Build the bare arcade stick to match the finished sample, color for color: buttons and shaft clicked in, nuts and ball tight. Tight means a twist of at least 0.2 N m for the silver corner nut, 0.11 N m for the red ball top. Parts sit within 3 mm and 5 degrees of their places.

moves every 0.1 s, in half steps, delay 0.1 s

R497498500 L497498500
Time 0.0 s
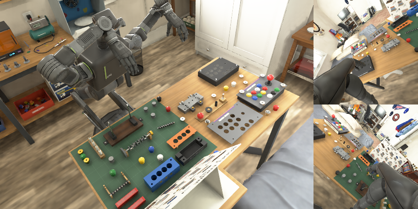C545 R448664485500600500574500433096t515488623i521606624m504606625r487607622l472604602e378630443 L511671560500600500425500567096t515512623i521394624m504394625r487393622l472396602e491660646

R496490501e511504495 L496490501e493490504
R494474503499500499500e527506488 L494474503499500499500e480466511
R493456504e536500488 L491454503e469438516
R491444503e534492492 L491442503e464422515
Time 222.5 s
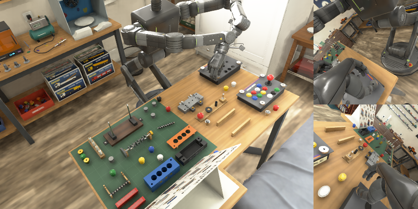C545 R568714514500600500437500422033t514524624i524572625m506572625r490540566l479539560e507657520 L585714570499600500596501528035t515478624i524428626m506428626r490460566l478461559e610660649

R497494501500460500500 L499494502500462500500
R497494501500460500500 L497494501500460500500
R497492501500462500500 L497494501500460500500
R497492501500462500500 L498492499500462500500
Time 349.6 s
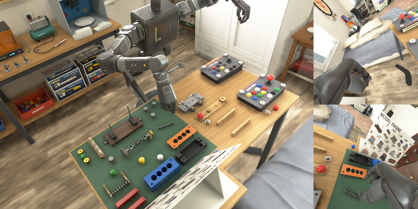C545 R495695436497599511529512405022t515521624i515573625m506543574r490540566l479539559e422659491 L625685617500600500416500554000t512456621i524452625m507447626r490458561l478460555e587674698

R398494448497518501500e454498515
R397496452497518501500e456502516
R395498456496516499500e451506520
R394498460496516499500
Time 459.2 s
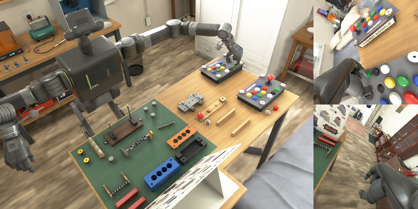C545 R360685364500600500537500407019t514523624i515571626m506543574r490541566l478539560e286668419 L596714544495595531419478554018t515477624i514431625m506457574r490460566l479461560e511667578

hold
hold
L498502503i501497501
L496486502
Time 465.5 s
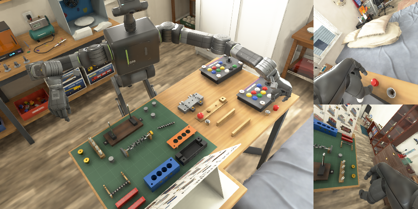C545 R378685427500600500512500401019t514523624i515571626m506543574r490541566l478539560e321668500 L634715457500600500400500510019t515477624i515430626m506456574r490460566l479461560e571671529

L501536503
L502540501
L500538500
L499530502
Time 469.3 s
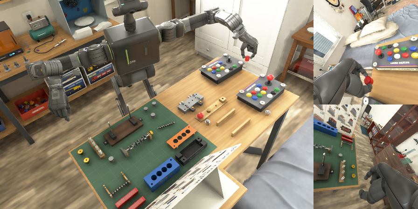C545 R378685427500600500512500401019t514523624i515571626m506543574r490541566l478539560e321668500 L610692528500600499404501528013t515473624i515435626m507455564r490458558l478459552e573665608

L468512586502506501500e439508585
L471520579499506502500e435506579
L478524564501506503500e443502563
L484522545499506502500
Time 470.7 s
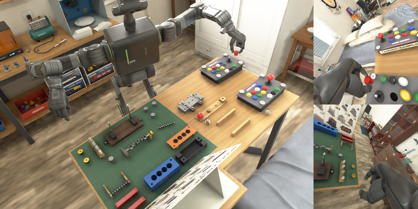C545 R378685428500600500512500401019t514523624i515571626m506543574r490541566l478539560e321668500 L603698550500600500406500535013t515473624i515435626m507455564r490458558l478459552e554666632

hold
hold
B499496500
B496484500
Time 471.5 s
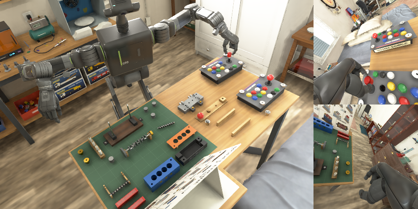C545 R364685425500600500512500401019t514523624i515571626m506543574r490541566l478539560e310668498 L589698547500600500406500535013t515473624i515435626m507455564r490458558l478459552e543666630

hold
hold
hold
hold
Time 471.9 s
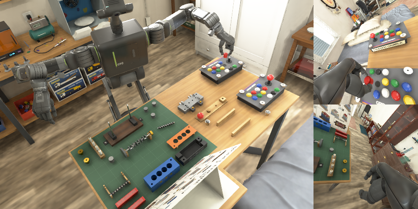C545 R363684424500600500513500401019t514523624i515571626m506543574r490541566l478539560e304668495 L587699547499600500406500534013t515473624i515435626m507455564r490458558l478459552e537666629

hold
hold
hold
hold
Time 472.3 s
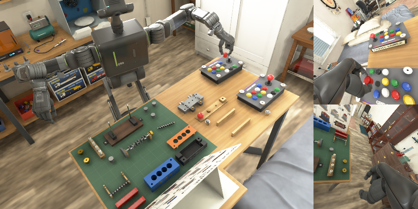C545 R361685424500600500513500401019t514523624i515571626m506543574r490541566l478539560e304668496 L585698547500600500406500535013t515473624i515435626m507455564r490458558l478459552e537666629

hold
hold
hold
L499514497
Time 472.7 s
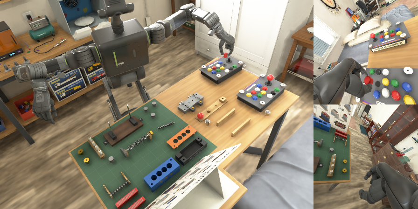C545 R362685424500600500513500401019t514523624i515571626m506543574r490541566l478539560e304668496 L586698547500600500406500535013t515473624i515435626m507455564r490458558l478459552e537666629

L501532498
L500544500
L500546500
L499538497
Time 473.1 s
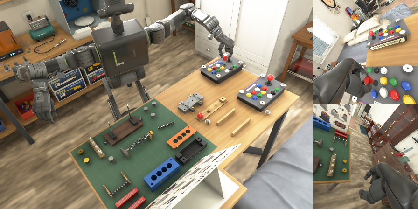C545 R362685424500600500513500401019t514523624i515571626m506543574r490541566l478539560e304668496 L586705547500600500406500535013t515473624i515435626m507455564r490458558l478459552e536666630

L499526497
L501514498t502491498r500499500
hold
hold
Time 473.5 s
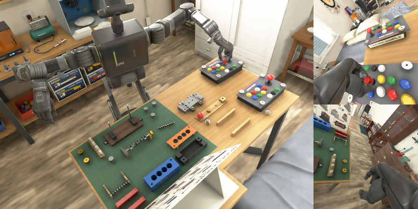C545 R362685424500600500513500401019t514523624i515571626m506543574r490541566l478539560e304668496 L586710547500600500406500535013t516473624i515435626m507455564r490458558l478459552e536665631

hold
L505508498502502501500
L507518498
L505520498
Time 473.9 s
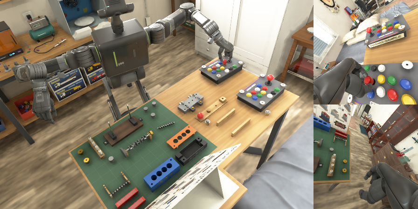C545 R362685424500600500513500401019t514523624i515571626m506543574r490541566l478539560e304668496 L586711547500600500406500535013t516473624i515435626m507455564r490457558l478459552e536665631

L503518497
L501514498
L501514498e500508500
L501512498
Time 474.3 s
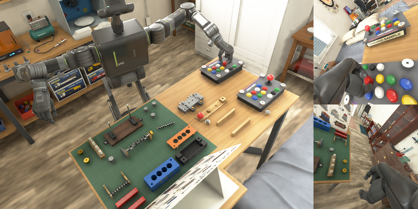C545 R362685424500600500513500401019t514523624i515571626m506543574r490541566l478539560e304668496 L586715547500600501406499535013t516473624i515435626m507455564r490457558l478459552e536665630

L501510498
hold
hold
hold
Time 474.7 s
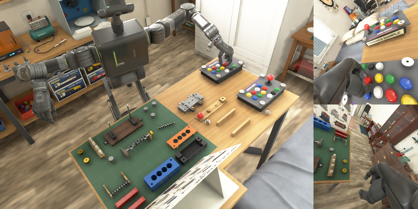C545 R362685424500600500513500401019t514523624i515571626m506543574r490541566l478539560e304668496 L586717547500600501406499535013t516473624i515435626m507455564r490457558l478459552e536666630

Lt500496499i500504499
Lt500501500i500501500
Li500499500
Lt500501500i500498500
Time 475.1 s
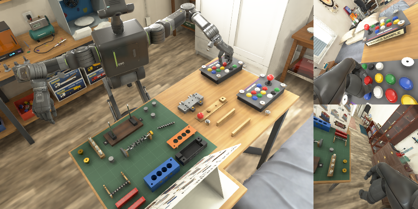C545 R362685424500600500513500401019t514523624i515571626m506543574r490541566l478539560e304668496 L586716547500600500406500535014t516474625i515435626m507455564r490457558l478459552e536666630

Lt500502500i500498500
Lt500503500i500497500
Lt500503500i500496500m500500502r500501501l500501501
Lt500501500m500501505r500500502l501502503
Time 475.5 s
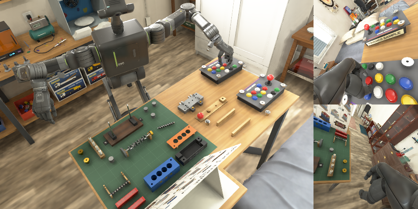C545 R362685424500600500513500401019t514523624i515571626m506543574r490541566l478539560e304668496 L586716547500600500406499535018t516477625i515431626m507455564r490458558l478459552e536666630

Lm500500506r500503504l500501502
Lm500500506r500503504l500500502
L503494499502500501500t499500500m500501505r500502504l500500502
L503486499502500505500
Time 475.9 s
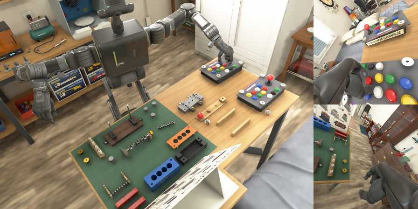C545 R362685424500600500513500401019t514523624i515571626m506543574r490541566l478539560e304668496 L586716547500600501406499535020t516477625i515429626m507456571r490461562l478460555e536666630

L501478498504500512500m499500502r500500502l500500502
L496474501507500522500l500500502
L486476504510500527500r500499501
L479484505510500527500r500499501
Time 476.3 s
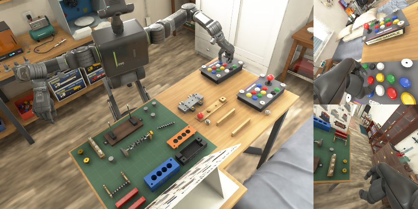C545 R362685424500600500513500401019t514523624i515571626m506543574r490541566l478539560e304668496 L585712548489599504407488535020t515477625i515429626m506456574r490461565l478460558e538665629

L481498506508500520500r500499501l501500501
L489512502505500510500
L494520500l500501501
L498520499l500501501
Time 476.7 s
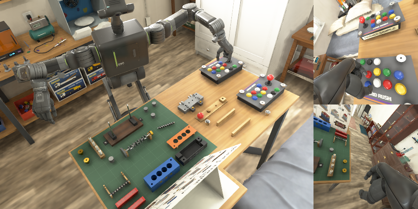C545 R362685424500600500513500401019t514523624i515571626m506543574r490541566l478539560e304668496 L582712549478597509409476534020t515477625i515428626m506456574r490460566l479460559e540664627

L500516500
L500518500
L500518500
hold
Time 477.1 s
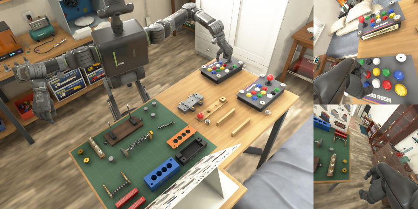C545 R361685424500600500513500401019t514523624i515571626m506543574r490541566l478539560e304668496 L582714549479597508409478534019t515477625i515431625m506456574r490460566l479461560e540664627

hold
L496516501
Li499496501
L496514501i499495501
L496500501i500495501
L497482501i500495501
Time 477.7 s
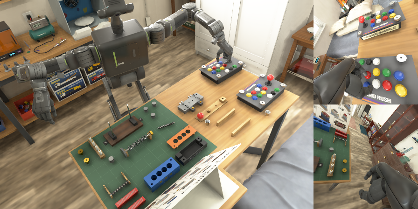C545 R361685424500600500513500401019t514523624i515571626m506543574r490541566l478539560e304668496 L582714549479598508409478534019t515477625i515431625m506456574r490460566l479461560e540664627

L500458500i500496501e506508494
L501440498i500501500
L501442498
L501456498
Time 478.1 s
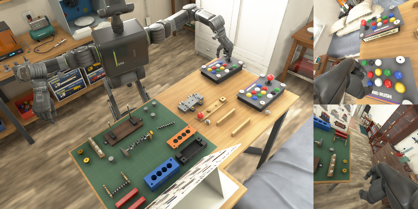C545 R362685424500600500513500401019t514523624i515571626m506543574r490541566l478539560e304668496 L581705549478597509409477534021t515477625i515427626m506456574r490460566l479461560e541665626

L501476498i500502500
hold
hold
hold
B500503505
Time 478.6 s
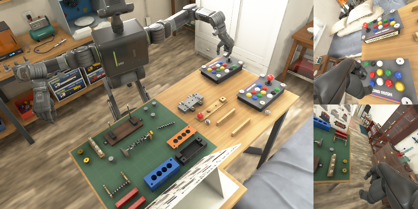C545 R362685424500600500513500401019t514523624i515571626m506543574r490541566l478539560e304668496 L581701549478597509409476534020t515477625i515429626m506456574r490460566l479461560e542665625

B501510518
B501521536
B501530551
B501534558
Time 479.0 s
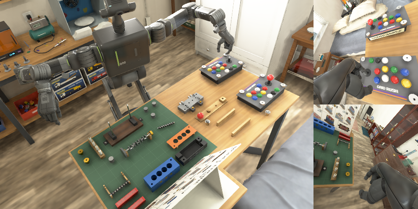C545 R372685422501600500518500402019t514523624i515571626m506543574r490541566l478539560e312668491 L585700559478597508407477529020t515477625i515429626m506456574r490460566l479461560e542665633

B501533557
B501529550
B501520535
B500510518
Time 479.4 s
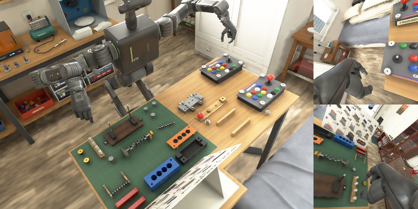C545 R410684422500600500534500406019t514523624i515571626m506543574r490541566l478539560e337668479 L597702592476597504404476513020t515477625i515429626m506456574r490460566l479461560e540665657

hold
hold
hold
hold
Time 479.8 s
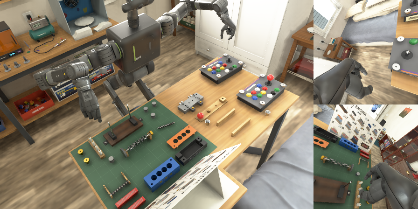C545 R415685422500600500537500407019t514523624i515571626m506543574r490541566l478539560e341668477 L596701598476597503403476510020t515477625i515429626m506456574r490460566l479461560e539665662

hold
hold
hold
hold
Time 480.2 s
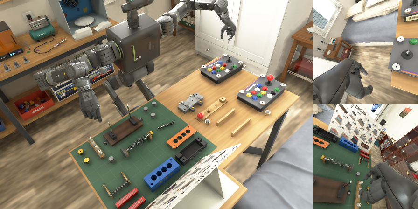C545 R415685422500600500537500407019t514523624i515571626m506543574r490541566l478539560e341668477 L597701598476597503403476510020t515477625i515429626m506456574r490460566l479461560e539665662

Li500499500
Lt500506501i501492501m500500508
Lt500518501i501481501m499491529
Lt500528500i504473500m499465546
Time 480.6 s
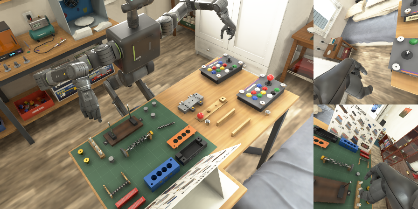C545 R415685422500600500537500407019t514523624i515571626m506543574r490541566l478539560e341668477 L597701598476597503403476510022t515479625i516426626m506457576r490460566l479461560e539665662

Lt500527498i507476498m498441540
Lt500518497i507485497m501455520
Lm502474502
Lm502489499
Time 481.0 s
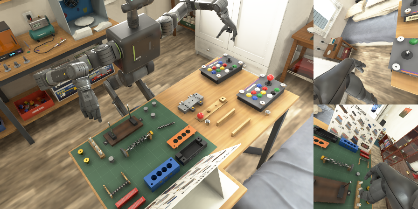C545 R415685422500600500537500407019t514523624i515571626m506543574r490541566l478539560e341668477 L597701598476597503403476510093t515509624i522397625m504405626r490460566l479461560e539665662

hold
L498498489500506500500t500496501i500505501m500507500
L487498465499518497500t500490502i500511501m500512500
L476498438499528497500t500486501i500511500m500512500
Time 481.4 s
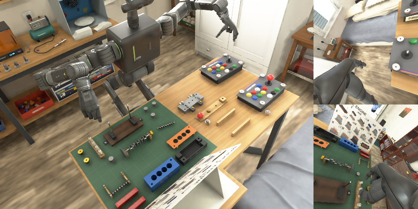C545 R415685422500600500537500407019t514523624i515571626m506543574r490541566l478539560e341668477 L597701597476597503404476512096t515511623i524397625m506397625r490460566l479461560e539665661

L464500414501534496500t500487500i500507499m500511500
L459500399499534494500t500490500i500508499m500512500
L455502394498534496500t500489500i500511500m500512500
L455502394497534498500t500488500i500512500m500505500
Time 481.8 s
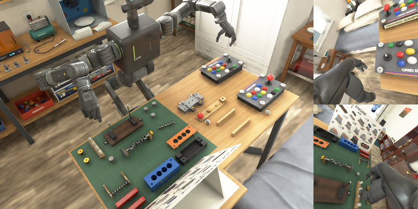C545 R415685422500600500537500407019t514523624i515571626m506543574r490541566l478539560e341668477 L590701582481598508408479532068t515495624i524410625m506414625r490460566l479461560e546665657

L455504394497534498500i500505500m500505500
L457504392498534496500t500497500i500505500
L457504392498534496500t500501500i500501500m500501500
L456506394495534497500t501496500i500504500m500503500r500500499l500500498
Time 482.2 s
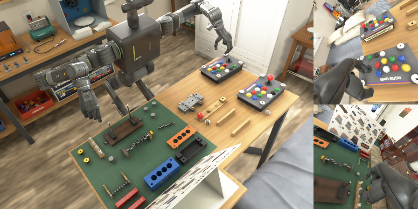C545 R415685422500600500537500407019t514523624i515571626m506543574r490541566l478539560e341668477 L581702560485598511418482554048t515484624i524420625m506422625r490460566l479461560e558665646

L454508392495534497500t501500500i500501500m500501500r499500500l501500500
L454508395497534498500t500495500i500503500m500503500r500500499l500500499e553502410
L456506394497534498500t500501500i500499500m500499500r500500501l500500501
L456506396495534497500i500499500
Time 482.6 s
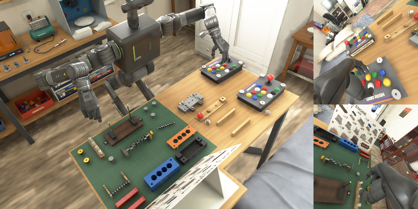C545 R415685422500600500537500407019t514523624i515571626m506543574r490541566l478539560e341668477 L572704538490599511433485573044t515483625i524423625m506424625r490460565l479461559e570666628

L456510396495534497500i500499500
L454510395494534498500
L456510394494534498500
L454510395494534498500e513504398
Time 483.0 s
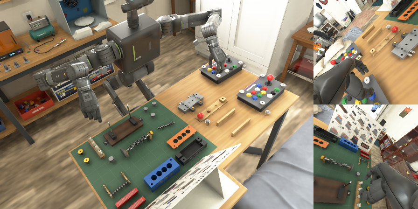C545 R415685422500600500537500407019t514523624i515571626m506543574r490541566l478539560e341668477 L563705517495599511452488587046t515484625i524423625m506423625r490460566l479461560e578668608

L456510396496534499500
L458510397494534498500
L458512397494534498500
L457512399494534498500
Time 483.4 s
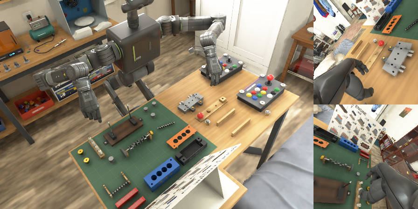C545 R415685421500600500537500407019t514523624i515571626m506543574r490541566l478539560e341668477 L553708495498600509475491596046t515484625i524423625m506422625r490460566l479461560e579669587

L457512399493534500500
L457514399493534500500e478508411
L458514397493534500500
L458514400494534501500
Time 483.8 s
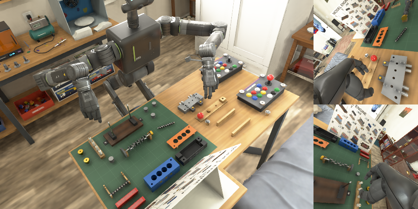C545 R415685421500600500537500407019t514523624i515571626m506543574r490541566l478539560e341668477 L544711474500600506499494600046t515484625i524423625m506422625r490460566l479461560e576672567

L463516408494534501500
L469514424493534500500
L479512445493534500500
L488508468494528501500
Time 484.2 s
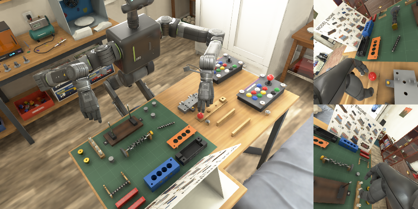C545 R415685421500600500537500407019t514523624i515571626m506543574r490541566l478539560e341668477 L536715454500600503523497597046t515484625i524423625m506422625r490460566l479461560e568675550

L496502485496516502500
hold
hold
hold
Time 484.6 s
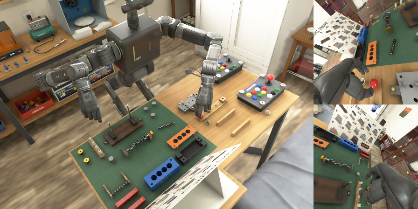C545 R415685421500600500537500407019t514523624i515571626m506543574r490541566l478539560e341668477 L534716449500600500536500593046t515484625i524423625m506422625r490460566l479461560e565677546

hold
hold
L501498506
L500496507
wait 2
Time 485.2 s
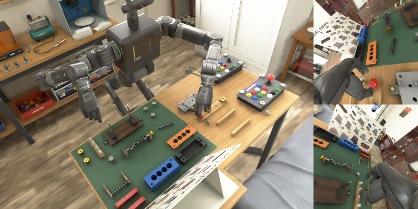C545 R415685421500600500537500407019t514523624i515571626m506543574r490541566l478539560e341668477 L534716450500600500536500593046t515484625i524423625m506422625r490460566l479461560e565677546

hold
L502508504
L504520505
L504532508
L503536507
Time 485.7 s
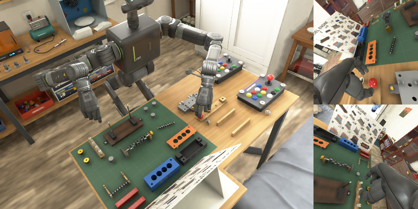C545 R415685421500600500537500407019t514523624i515571626m506543574r490541566l478539560e341668477 L535718450500600500536500593046t515484625i524423625m506422625r490460566l479461560e566678547

L502534504
L501526503498500499500e498508499
L499516502e498500499
L499508502e498500499
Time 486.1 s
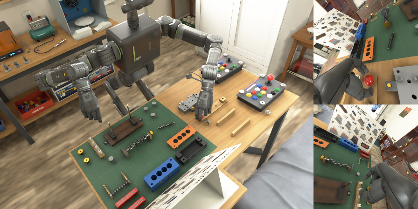C545 R415685421500600500537500407019t514523624i515571626m506543574r490541566l478539560e341668477 L535725451500600500536500593046t515484625i524423625m506422625r490460566l479461560e566681548

hold
L501500503
hold
L501498503
hold
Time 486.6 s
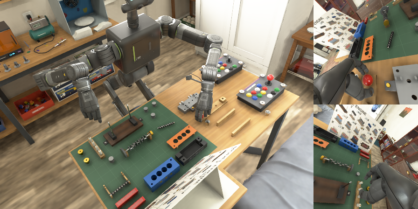C545 R415685421500600500537500407019t514523624i515571626m506543574r490541566l478539560e341667477 L535726450500600500536500593046t515484625i524423625m506422625r490460566l479461560e565681548

Lt500495500i500505500m500505500
hold
Lt500495500i500505500m500505500
Lt500495500i500505500m500505500
Lt500496500i500505500m500505500
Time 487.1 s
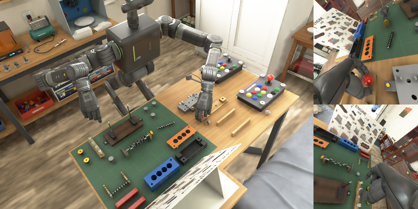C545 R415685421500600500537500407019t514523624i515571626m506543574r490541566l478539560e341667477 L535726451500600500536500593035t515479625i524428625m506428625r490460566l479461560e565681548

Lt500495500i500505500m500505500
Lt499500500i500501500m500505500
Lt500496499i500502499m500502499
Lt501490498i499505499m500503499r500500498l500499498
Lt501484496i499507498m500505497r500500497l501500497
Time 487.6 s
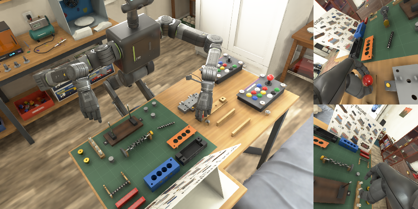C545 R415685421500600500537500407019t514523624i515571626m506543574r490541566l478539560e341667477 L535726451500600500536500593030t515478625i524432625m506433626r490460566l479461560e565681548

L501494503r500500497l501500497
L501486503t501485496i499508498m500507497r500500497l501499497
L501480503r500500497l501500497
L501478503r500500497l500500498
